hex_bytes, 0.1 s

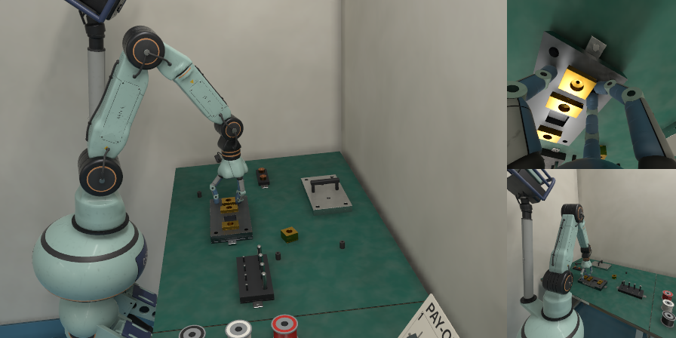R -117 777 1444, -1 100 0, 100 1 8, 41, tips 0 -61 146, 11 7 146, -9 7 146. Base. Camera 817, -3 42 91, 100 7 0

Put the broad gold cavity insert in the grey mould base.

800800800800800800AFF80080D7FC8128128037E9805800800800800
